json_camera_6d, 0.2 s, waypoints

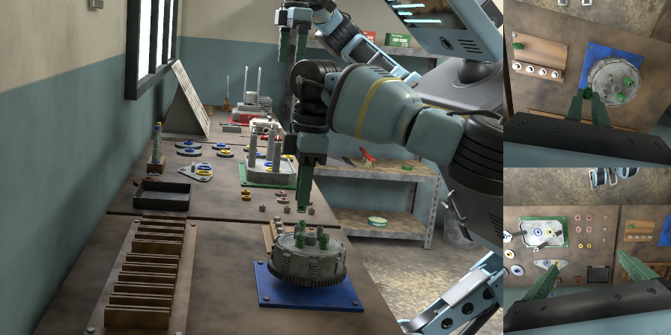R 95 -264 1418, -8 97 24, 27 25 -93, 110. L 91 52 1040, -9 96 25, 5 26 -97, 16. Base. Camera 434, 8 -97 -24
{"right": {"position": [0.095, -0.264, 1.418], "rotation": [0.959, 0.015, 0.283, 0.270, 0.251, -0.930], "gripper": 0.110}, "left": {"position": [0.091, 0.052, 1.040], "rotation": [0.994, 0.076, 0.074, 0.052, 0.256, -0.965], "gripper": 0.016}, "base": [0.000, 0.000, 0.000]}

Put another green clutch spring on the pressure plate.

{"right": {"position": [0.094, -0.264, 1.419], "rotation": [0.959, 0.014, 0.282, 0.270, 0.251, -0.930], "gripper": 0.110}, "left": {"position": [0.082, 0.069, 0.997], "rotation": [0.994, 0.068, 0.081, 0.061, 0.259, -0.964], "gripper": 0.000}, "base": [0.000, 0.000, 0.001]}
